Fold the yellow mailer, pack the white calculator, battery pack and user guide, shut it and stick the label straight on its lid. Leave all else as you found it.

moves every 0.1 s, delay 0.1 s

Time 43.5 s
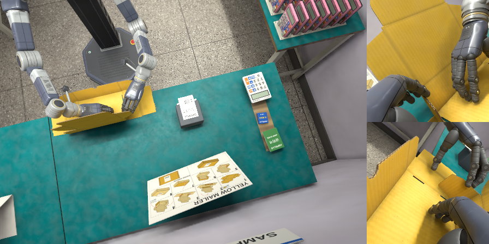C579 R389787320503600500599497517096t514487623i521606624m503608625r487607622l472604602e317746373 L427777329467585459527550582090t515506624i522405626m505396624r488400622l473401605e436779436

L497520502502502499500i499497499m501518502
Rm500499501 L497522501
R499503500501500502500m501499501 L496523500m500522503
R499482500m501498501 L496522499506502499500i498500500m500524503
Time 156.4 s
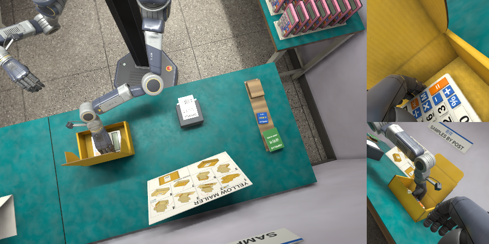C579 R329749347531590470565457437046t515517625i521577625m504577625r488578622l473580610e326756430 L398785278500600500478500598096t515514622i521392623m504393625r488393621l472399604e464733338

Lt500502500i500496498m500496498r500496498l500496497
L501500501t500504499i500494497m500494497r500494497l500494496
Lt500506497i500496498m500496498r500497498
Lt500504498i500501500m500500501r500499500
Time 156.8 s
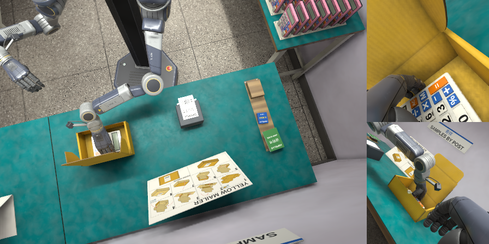C579 R329749347531590470565457437046t515517625i521577625m504577625r488578622l473580610e326756430 L398786278500600500478500598096t515517621i521387620m504388622r488388619l472394600e464733338

Lt500500499i500503502m500502501
Lt500498500l500499500
hold
hold
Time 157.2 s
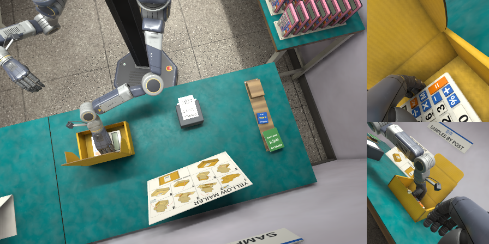C579 R329749347531590470565457437046t515517625i521577625m504577625r488578622l473580610e326756430 L398786278500600500478500598096t515518620i521388621m504389623r488388619l472391599e464733338

L501494501
L501482501
L501468501
L501457502
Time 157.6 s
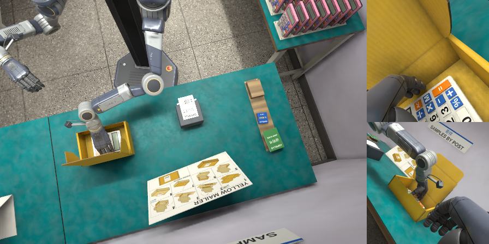C579 R329749347531590470565457437046t515517625i521577625m504577625r488578622l473580610e326756430 L398781279500600500478500598096t515518620i521389622m504389622r488388619l472391599e465732338

L504455510e506485492
L512463525e517493496
L523475536501502500500e528504501
L534486539502505500500e538512507
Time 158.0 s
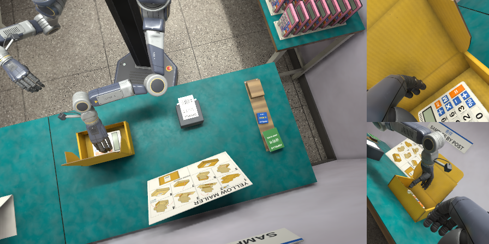C579 R329749347531590470565457437046t515517625i521577625m504577625r488578622l473580610e326756430 L402764285500600500478500598096t515517620i521389622m504389622r488388619l472391599e469727335

L542493537503507500500e544515512
L546496533503509500500e548514517
L548498529503512500500e551513522
L550499524503514500500e553512529
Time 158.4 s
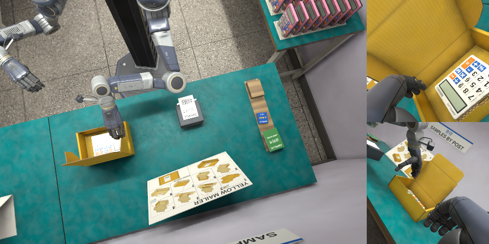C579 R329749347531590470565457437046t515517625i521577625m504577625r488578622l473580610e326756430 L420760300500600503490497599096t515518620i521389622m504389622r488388619l472391599e487733340

L552500517502515500500e553511535
L553500507501516500500e551507539
L551501498501518500500e546503540
L548501491500519501500e538499538
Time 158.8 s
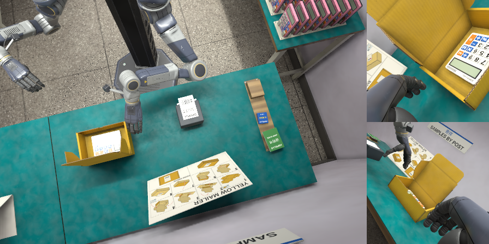C579 R329749347531590470565457437046t515517625i521577625m504577625r488578622l473580610e326756430 L445760305501600505518495598096t515518620i521389622m504389622r488388619l472391599e516738359

L545501487499519501500e531497535
L543501487499519500500
L542500490499519500500
L543500494499519500500
